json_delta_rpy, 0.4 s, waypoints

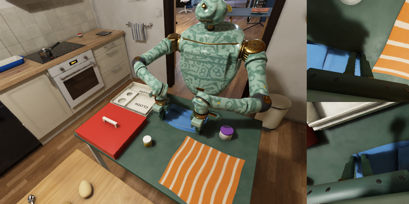R 519 -101 13, 0 1 -100, -100 3 0, 18. L 518 121 13, 0 0 -100, 100 -2 0, 13. Base. Camera 1055 260 681, -61 -47 -64, -54 83 -10

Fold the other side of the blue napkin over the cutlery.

{"right": {"position": {"x": -10.9, "y": -0.1, "z": -4.5}, "rotation": {"roll": 0.0, "pitch": 0.0, "yaw": 0.1}, "grip": 0.05}, "left": {"position": {"x": -11.3, "y": 1.4, "z": -4.5}, "rotation": {"roll": 0.1, "pitch": 0.1, "yaw": 0.1}, "grip": 0.05}, "base": {"forward": -0.1, "left": 0.0, "turn_left": 0.0}}
